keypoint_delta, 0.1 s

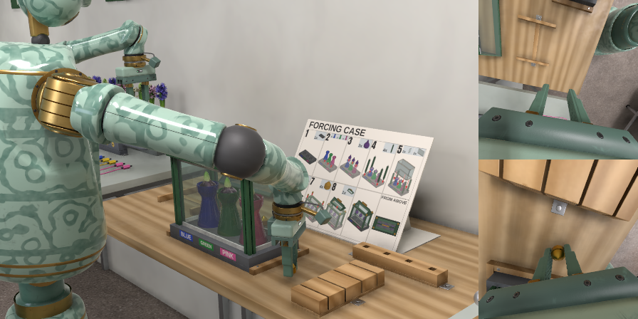R 85 572 1269, 0 100 0, -35 0 -93, 24. L -315 282 1834, 0 100 0, -78 0 -63, 36. Base. Camera 600, -1 24 97, 100 5 0

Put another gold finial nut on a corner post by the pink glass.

R500490500497500496500500504 L500500500 B500500500
